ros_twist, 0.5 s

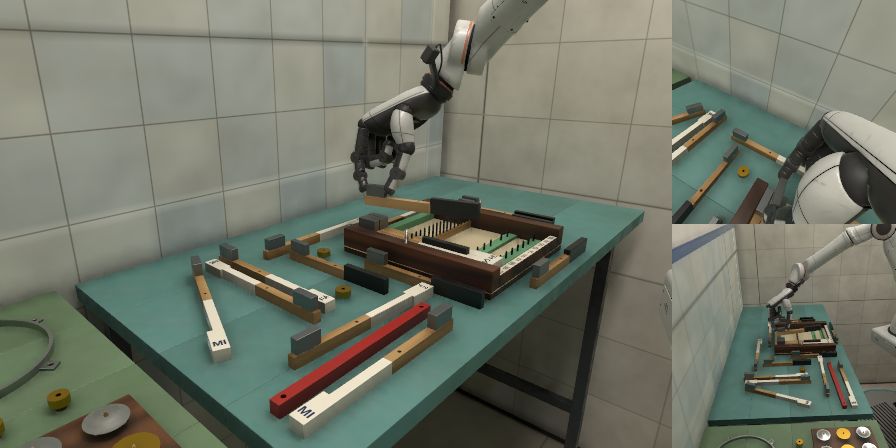R 637 -234 137, 3 36 -93, 97 -23 -5, 20, tips 21 37 177, 21 94 178, 10 63 93, -14 60 82, -30 58 75. Base. Camera 341 605 350, 39 -86 -31, -91 -41 -1

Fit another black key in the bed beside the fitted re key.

twist: {linear: {x: -0.014, y: -0.051, z: -0.056}, angular: {x: 0.00, y: 0.00, z: -0.17}}
gripper: {position: 0.005}
thumb: {thumb_x: 0.000, thumb_y: 0.000, thumb_z: 0.000}
index: {index_x: 0.000, index_y: 0.000, index_z: 0.000}
middle: {middle_x: 0.000, middle_y: 0.000, middle_z: 0.000}
ring: {ring_x: 0.000, ring_y: 0.000, ring_z: 0.000}
little: {little_x: 0.000, little_y: 0.000, little_z: 0.000}
cmd_vel: {linear: {x: 0.000, y: 0.000}, angular: {z: 0.000}}
